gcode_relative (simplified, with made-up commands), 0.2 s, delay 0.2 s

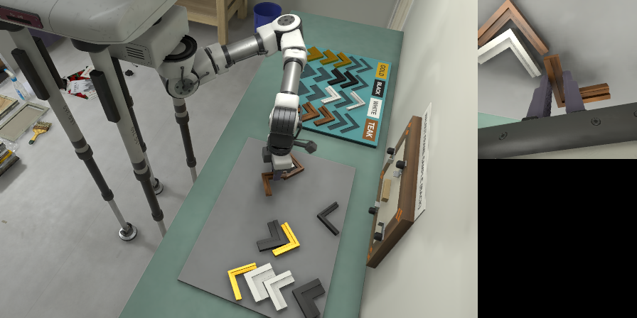R 607 -127 59, 0 0 -100, 48 -87 0, 17. Base. Camera 721 -730 896, -22 58 -79, 93 36 0

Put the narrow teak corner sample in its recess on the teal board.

G91 G1 X7.1 Y15.5 Z2.1 A-0.1 B0.1 C-8.3 S8.9
